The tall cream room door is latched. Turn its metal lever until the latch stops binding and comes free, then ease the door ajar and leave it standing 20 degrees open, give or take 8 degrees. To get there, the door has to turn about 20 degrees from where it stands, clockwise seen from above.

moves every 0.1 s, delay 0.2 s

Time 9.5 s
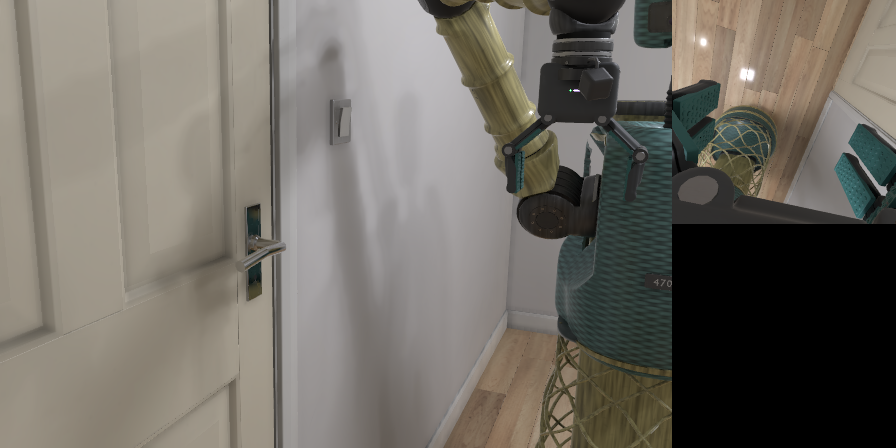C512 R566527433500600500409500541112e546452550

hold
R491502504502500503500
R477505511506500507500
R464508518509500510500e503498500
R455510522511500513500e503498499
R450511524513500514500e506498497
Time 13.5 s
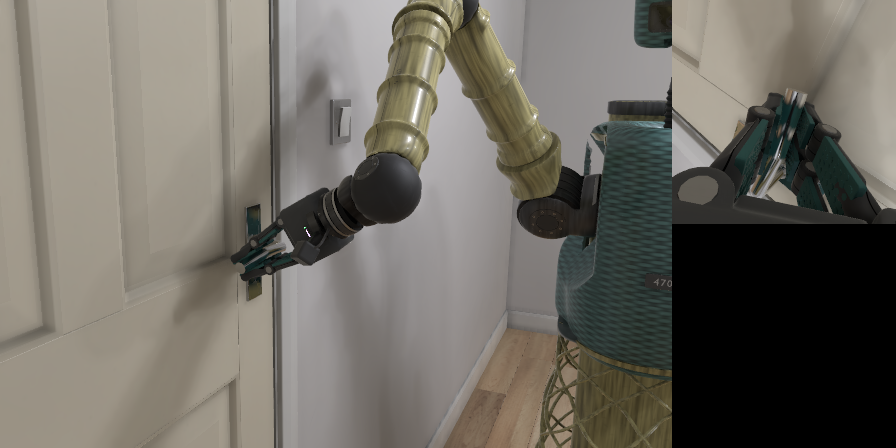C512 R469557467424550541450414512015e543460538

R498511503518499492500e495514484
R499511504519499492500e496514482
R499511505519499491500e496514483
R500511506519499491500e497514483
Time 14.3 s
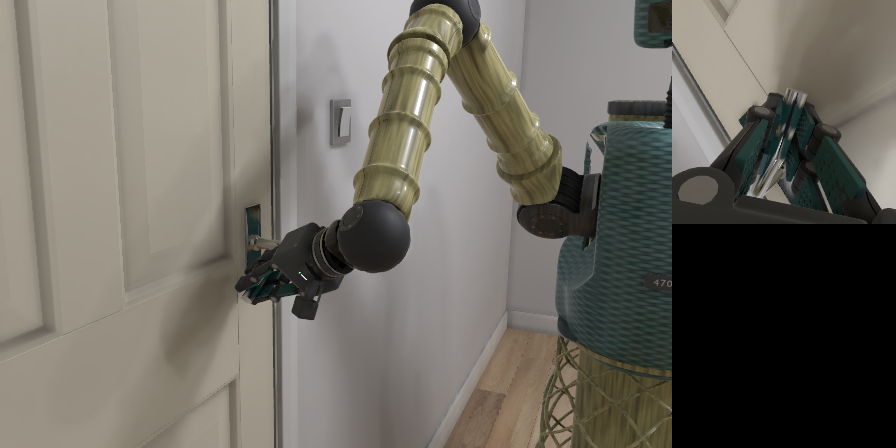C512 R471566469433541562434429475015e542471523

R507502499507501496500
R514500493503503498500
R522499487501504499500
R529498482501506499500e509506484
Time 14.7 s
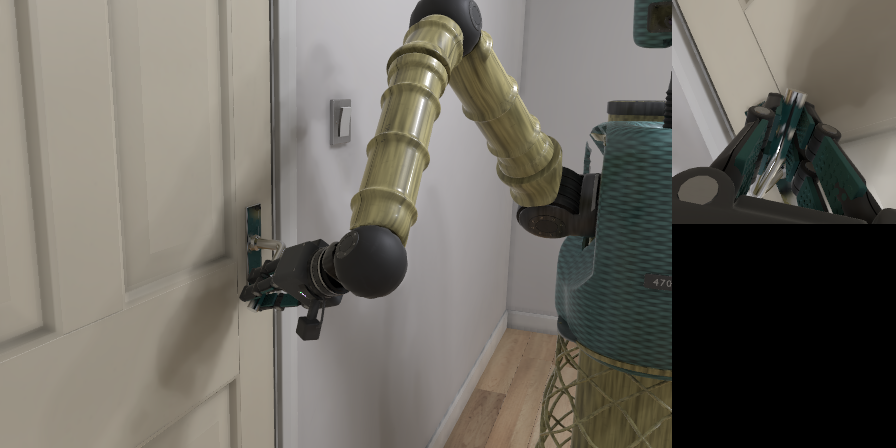C512 R472569470436536568430437467015e543473519

R532498479502506499500e515507479
R532496476498506501500e529502473
R530493472493506504500e532498477
R530490470489506507500e525498483
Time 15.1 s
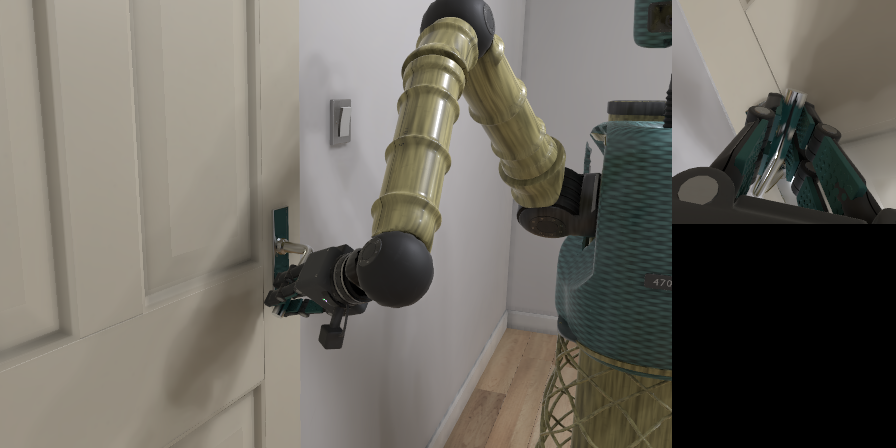C512 R484569463442536573427436474015e551475510

R528489469488506508500e520498488
R526488469488506509500e520498488
R526488469488506509500e520499488
R524487470488505510500e520499490
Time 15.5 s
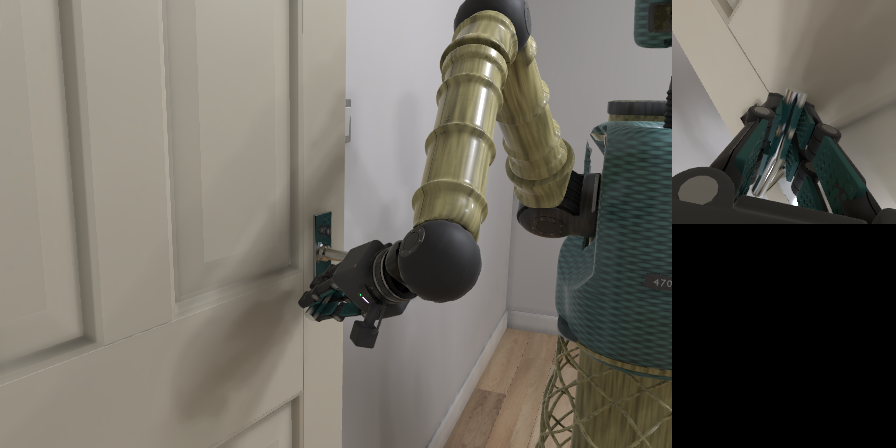C512 R497565451445543572434425496015e561474504

R520487473488504510500
R516488478489503510500
R513490482491502508500
R509491486493501506500
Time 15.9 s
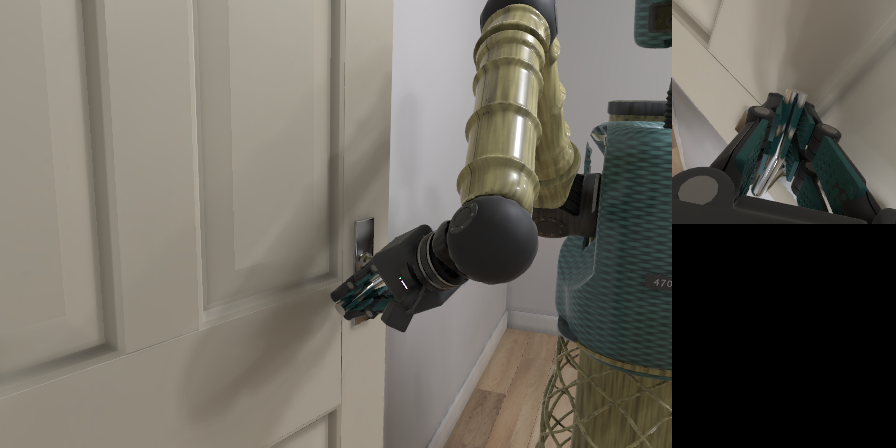C512 R508559438444549567450416520015e569473500

R506493489495500505500
R503495493498499503500
hold
hold
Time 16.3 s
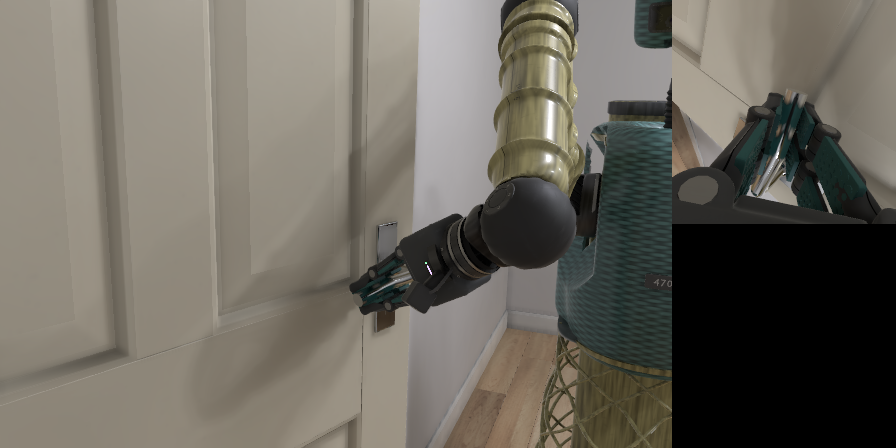C512 R512557434443550565458414529015e574472499

R498498499501498500530
hold
hold
hold
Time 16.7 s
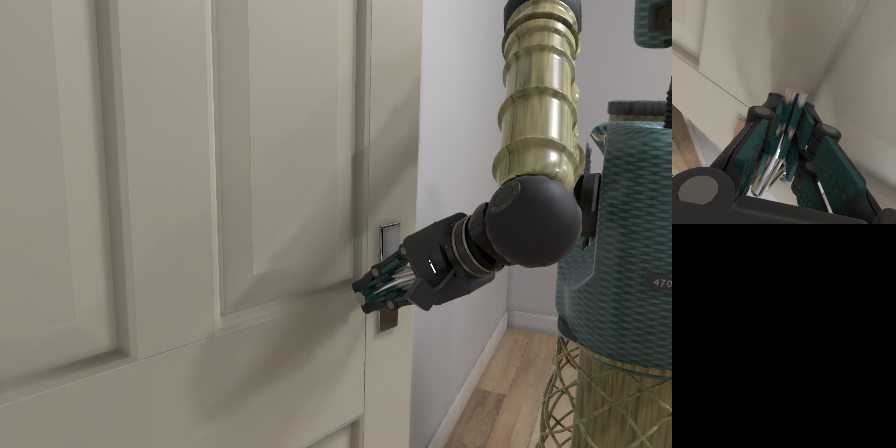C512 R512556434442550565458414528025e574472499

R500499500500500500530
R505495494
R513489486e505502495
R522482476e511505491
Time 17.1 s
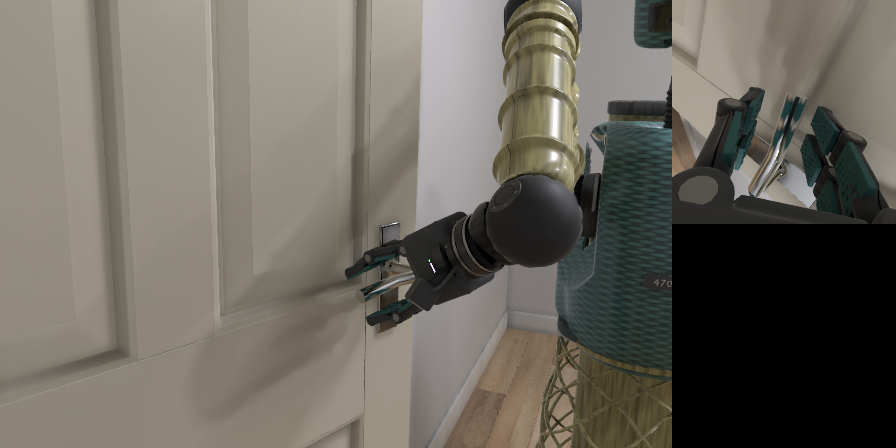C512 R511556433442550565457414528068e575472498

R527477470e516508487
R527477469e519510485
R524480473e527508484
R516487483e525505488
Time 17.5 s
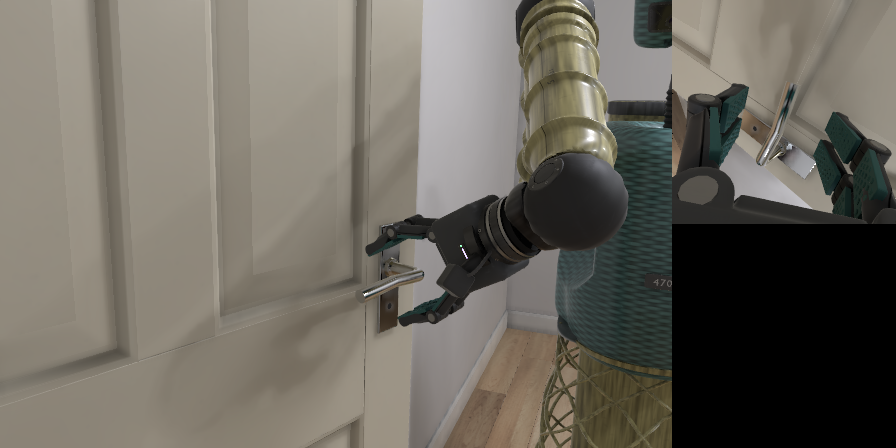C512 R521548423442550565457414528075e581475493

R507493493e514502495
hold
hold
hold
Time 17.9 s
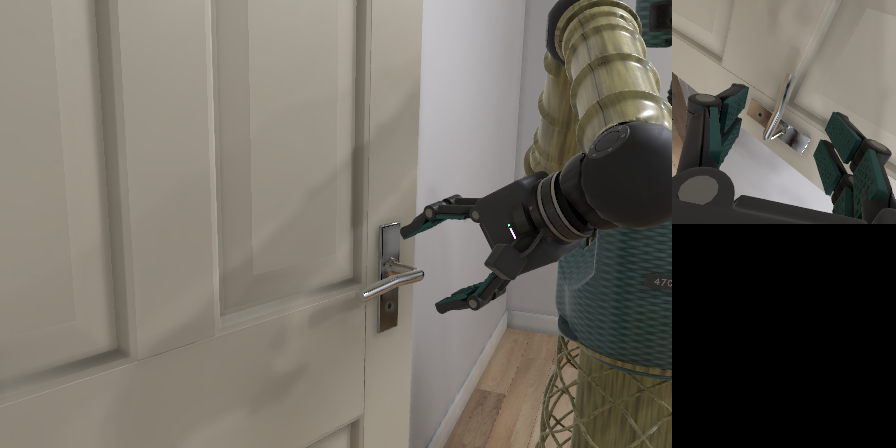C512 R527543417442550565457414528075e588477490

hold
hold
R501500500
hold
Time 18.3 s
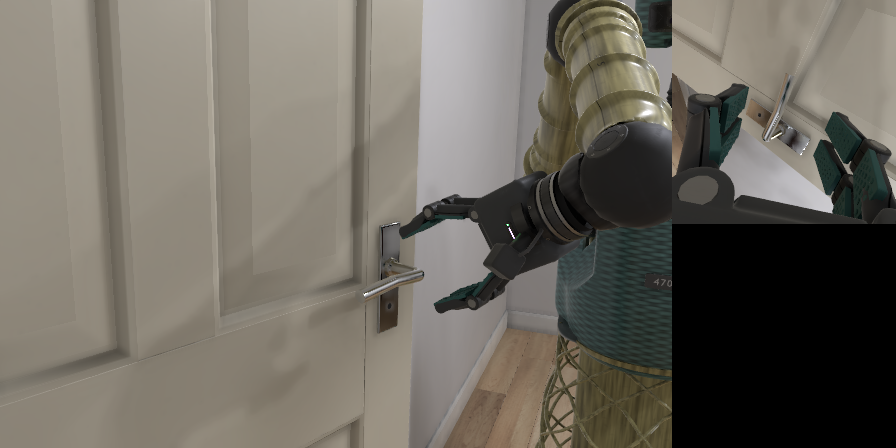C512 R527543417442550565457414528075e588477490

hold
hold
hold
hold
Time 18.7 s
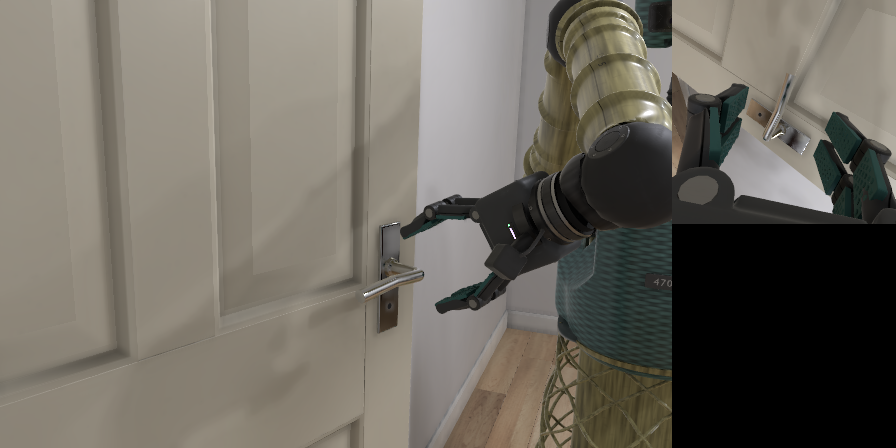C512 R527543417442550565457414528075e588477490

hold
hold
hold
hold
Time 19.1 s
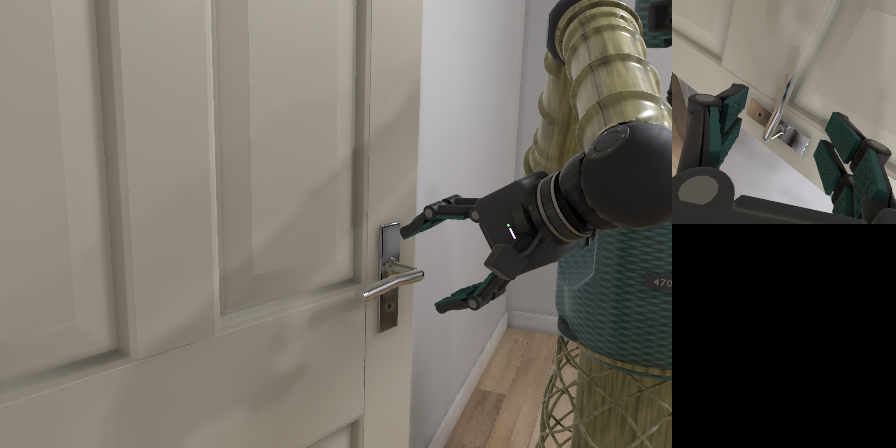C512 R527543417442550565457414528075e588477490

hold
hold
hold
hold
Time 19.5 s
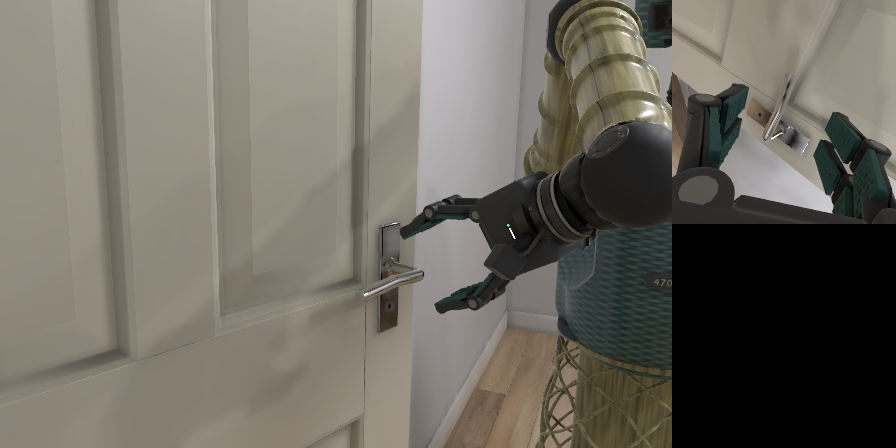C512 R527543417442550565457414528075e588477490

hold
hold
hold
hold
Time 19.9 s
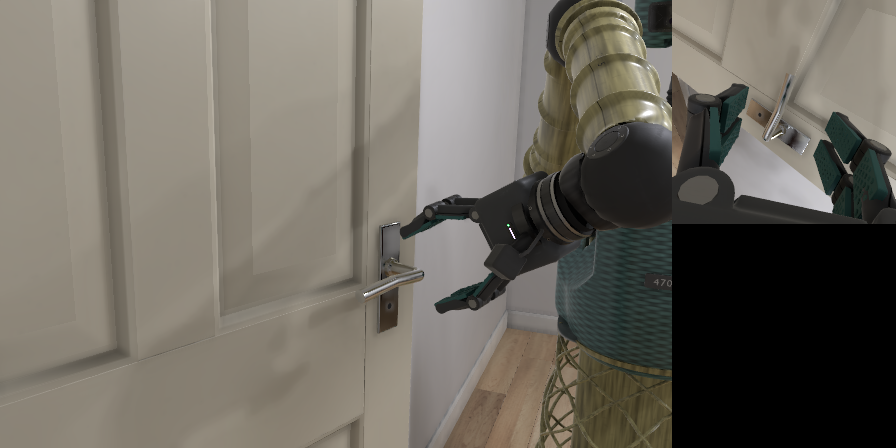C512 R527543417442550565457414528075e588477490

done
